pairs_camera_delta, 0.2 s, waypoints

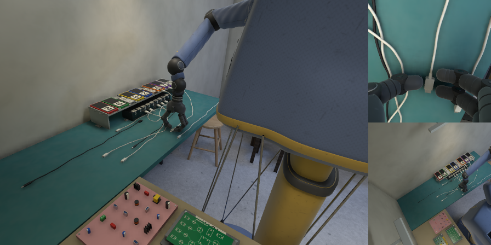R -63 37 1187, -14 89 43, 92 28 -29, 21, tips 0 -22 159, 15 20 160, -15 21 160. Base. Camera 629, 5 -87 -49

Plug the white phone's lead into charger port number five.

position x=+0 y=+1 z=+2 rotation rx=+0.1 ry=-0.4 rz=+3.8 grip=+1 thumb thumb_x=+0 thumb_y=+0 thumb_z=+0 index index_x=+0 index_y=-1 index_z=+0 middle middle_x=+0 middle_y=+0 middle_z=+0
